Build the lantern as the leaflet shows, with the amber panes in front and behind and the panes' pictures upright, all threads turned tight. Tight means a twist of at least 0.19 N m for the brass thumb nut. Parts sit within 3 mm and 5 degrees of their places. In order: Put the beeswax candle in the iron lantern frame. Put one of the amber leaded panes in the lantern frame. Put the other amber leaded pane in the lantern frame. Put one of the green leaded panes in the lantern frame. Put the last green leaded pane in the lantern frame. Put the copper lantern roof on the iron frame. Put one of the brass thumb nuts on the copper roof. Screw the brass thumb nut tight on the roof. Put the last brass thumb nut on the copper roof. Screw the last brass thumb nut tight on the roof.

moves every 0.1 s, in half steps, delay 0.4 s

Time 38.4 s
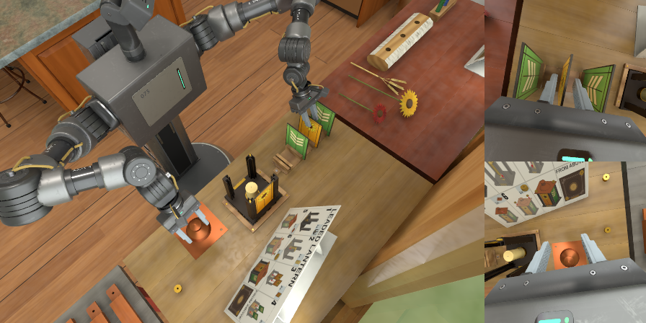C562 R450726316533590471433500425060e374643315 L546748422530590469428500431030e540667500

hold
hold
hold
hold
L498476502
L498452502
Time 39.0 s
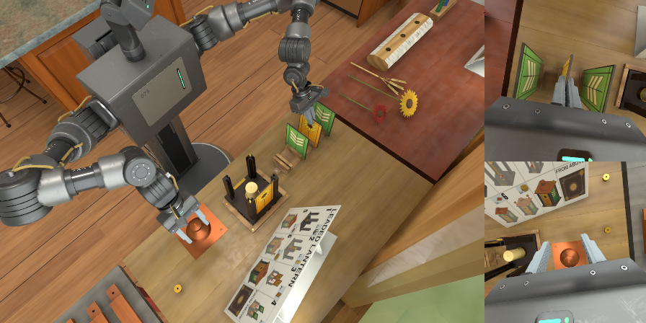C562 R450726316533590471433500425060e374643315 L546748422530590469428500431003e540668500

L498424500500502500500e483456512
L496408499502508500500e477446513
L489390493506522501500e473438512
L478378489512538503500e468434505
L462372479514548503500e457416492
L447370470514554503500e449410480
L430374455512558503500e450412468
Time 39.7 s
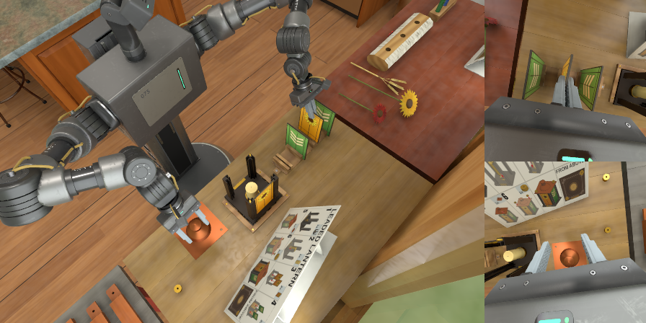C562 R450726316533590471433500425060e374643315 L546736422529590469427500432003e537661502

L416388446509560504500e455428455
L402408435507562506500e460440444
L394424427505562505500e461450436
L388444417501564506500e465460426
L383460412499562506500
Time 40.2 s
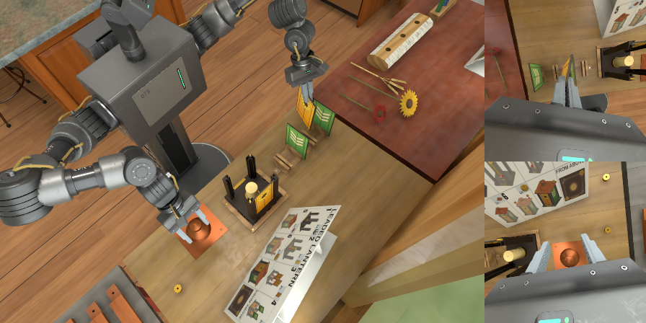C562 R450726316533590471433500425060e374643315 L536707417515594470407503464003e527642499

L379480409494564507500
L379496409492564506500
L385514412490562508500
L393526418488556508500
L411536431488548508500
